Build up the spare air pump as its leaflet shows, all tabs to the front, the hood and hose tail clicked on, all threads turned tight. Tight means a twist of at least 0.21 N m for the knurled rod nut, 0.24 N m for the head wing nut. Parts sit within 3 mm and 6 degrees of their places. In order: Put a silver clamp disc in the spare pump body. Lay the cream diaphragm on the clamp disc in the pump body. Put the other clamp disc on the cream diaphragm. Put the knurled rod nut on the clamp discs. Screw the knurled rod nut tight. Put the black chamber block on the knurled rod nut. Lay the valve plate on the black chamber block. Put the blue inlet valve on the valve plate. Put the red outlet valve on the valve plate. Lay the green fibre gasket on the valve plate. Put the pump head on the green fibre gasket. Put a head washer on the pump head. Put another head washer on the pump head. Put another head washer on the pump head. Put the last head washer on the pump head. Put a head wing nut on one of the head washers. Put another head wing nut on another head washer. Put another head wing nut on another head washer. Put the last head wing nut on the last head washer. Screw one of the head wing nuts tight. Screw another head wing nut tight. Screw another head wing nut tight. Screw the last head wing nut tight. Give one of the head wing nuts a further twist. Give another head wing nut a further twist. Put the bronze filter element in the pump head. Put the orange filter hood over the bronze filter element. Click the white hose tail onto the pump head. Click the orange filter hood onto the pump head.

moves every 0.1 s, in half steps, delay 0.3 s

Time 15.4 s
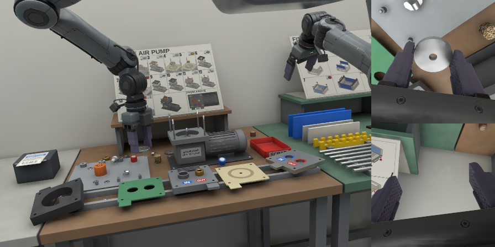C514 R607537545495579561410523463094e625530430 L460582491500600501560499580051e418469447

L567430538499498498500
L579446543e533474588
L587470547e548468606
L587494549e558472605
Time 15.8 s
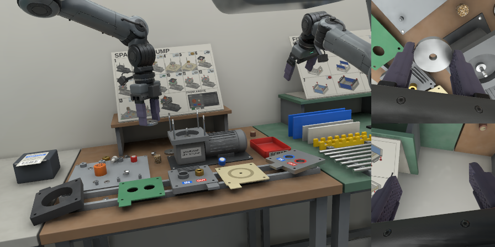C514 R607537545495579561410523463094e625530430 L469561496500600501560499580051e418463452

L579528543500498500500e565496592
L565550536e563522570
L546562523e546536542
L526560515
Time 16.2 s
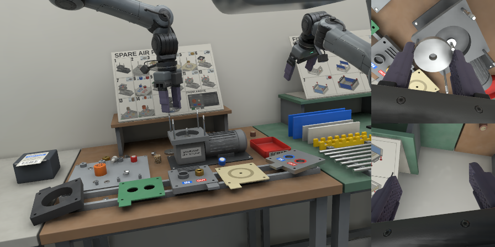C514 R607537546496579561410523463094e625530431 L489555507501600501559499581051e428457473

L510542505
L501524502
hold
L500502500
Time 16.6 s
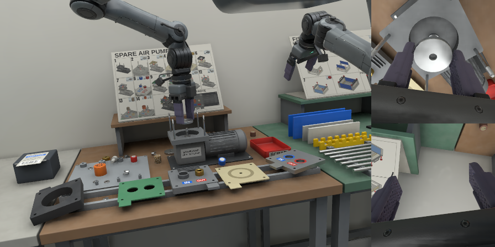C514 R608537546496579561410523463094e625529430 L498567512500600500558500581051e438463484

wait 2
L500504500
L501510502498500501500
L503516500
L502520499
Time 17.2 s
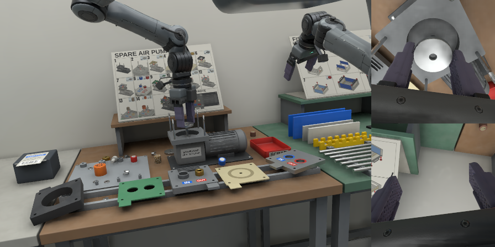C514 R607537545495579561410523463094e625529430 L498569512501600501558499581051e439465484

L499528498
L500532500
L500526500
L500516500
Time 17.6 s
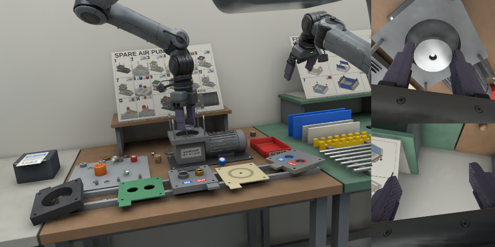C514 R607537546495579561410523463094e625529430 L498573512500600500558500581051e440467484

L500506500
hold
hold
L500500500500498500510
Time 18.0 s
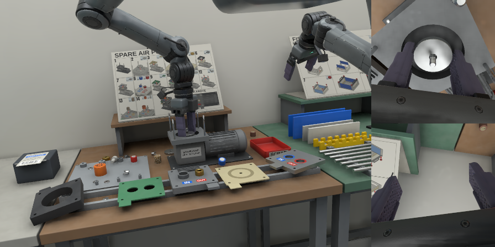C514 R607537545495579561410523463094e625529430 L498578512500600500558500581051e442471484

L500500500500500500506
hold
hold
hold
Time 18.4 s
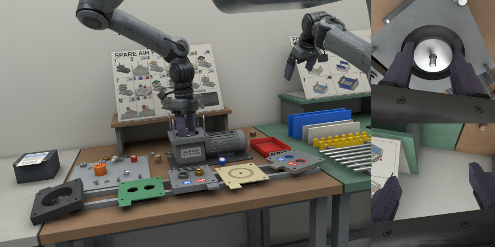C514 R607537545495579561410523463094e625529430 L498578512500600500558500582051e442471484

hold
hold
hold
hold
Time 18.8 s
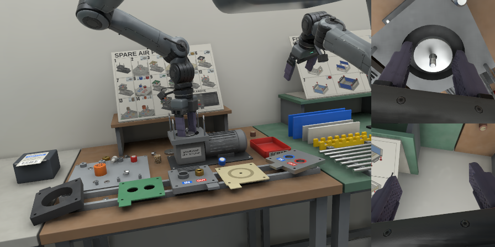C514 R607537545495579561410523463094e625529430 L498578512500600500558500581057e442471484

hold
L500490500
L500476500
L500450497499504498500
L505428490497508500500e487456503
L509412477497516500500e488444505
L519406460494522500500e491444505
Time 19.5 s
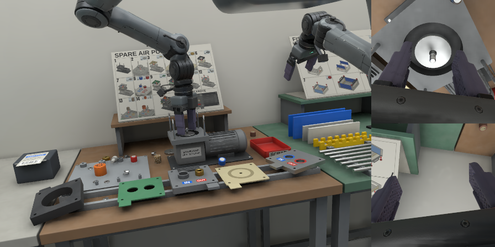C514 R607537545495579561410523463094e625529430 L498576512500600500558500581057e441469484

L529414438493524498500e497438508
L537430421493526498500e510432518
L543452405493528498500e524446525
L548470396493526498500e529474528
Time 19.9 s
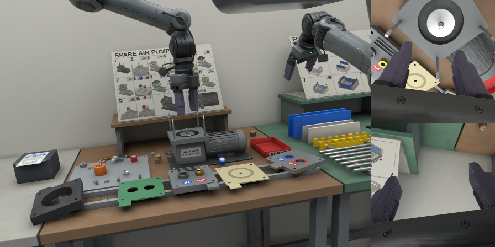C514 R607537546495579561410523463094e625529430 L501557507501600498567501574057e438458485

L550490392493526498500
L548510390495526497500
L548528396495524497500
L546544400495522497500
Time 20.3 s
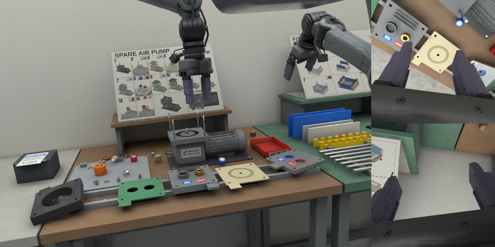C514 R607537546495579561410523463094e625530430 L511545484501600493582503557057e442447489

L544562410495522497500
L538576418495522497500e563592512
L531588431496522495500e543598489
L524598448496522495500e521598472
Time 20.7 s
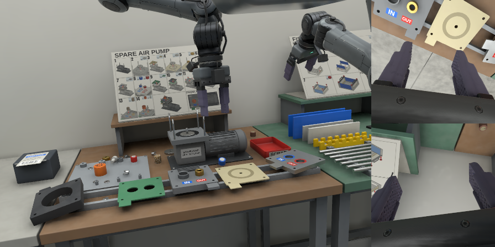C514 R607537546496579561410523463094e625530431 L521553462502599489591503541057e455459497

L517604462495518497500
L512598474496516495500
L507576486499512496500e490552464
L500550494499508498500e483542465
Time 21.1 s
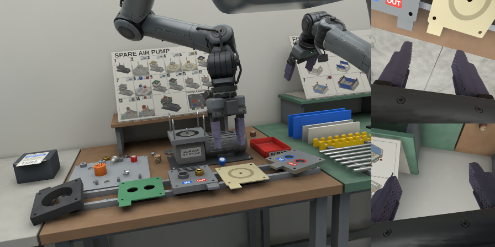C514 R607537545496579561410523463094e625529430 L528574448502599485597502525057e466480496

L499524498e486524478
L500506500e494506492
hold
hold
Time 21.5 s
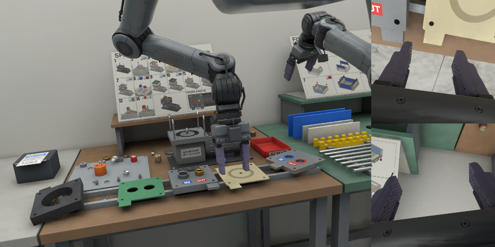C514 R607537545495579561410523463094e625530430 L529588445502598483599501517057e464493488

L499516498502500499491
L500532497
L502542496e491528474
L502544496e484534463
